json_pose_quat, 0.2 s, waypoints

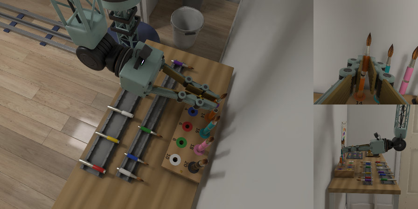R 633 645 961, 2 99 -15, 100 -2 0, 12. Camera 882 595 1427, -36 -15 -92, -37 93 -1
{"arm": {"position": [0.633, 0.645, 0.961], "rotation": [0.454, -0.542, -0.531, -0.467], "gripper": 0.012}}

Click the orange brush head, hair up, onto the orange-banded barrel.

{"arm": {"position": [0.632, 0.657, 0.953], "rotation": [0.489, -0.509, -0.501, -0.501], "gripper": 0.000}}
